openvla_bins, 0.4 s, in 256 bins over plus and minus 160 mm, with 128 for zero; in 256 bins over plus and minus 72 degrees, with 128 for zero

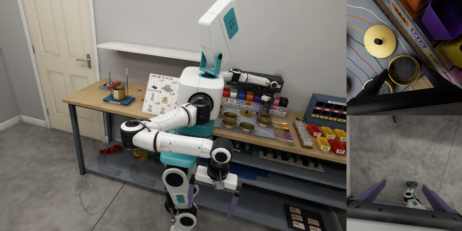R 127 333 759, -7 88 46, -95 -20 22, 128. L 705 -4 1680, -7 88 46, 75 -26 61, 117. Base. Camera 750, 7 -88 -46

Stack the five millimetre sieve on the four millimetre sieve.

128 128 128 128 128 128 255 128 128 128 128 128 128 185 128 128 128
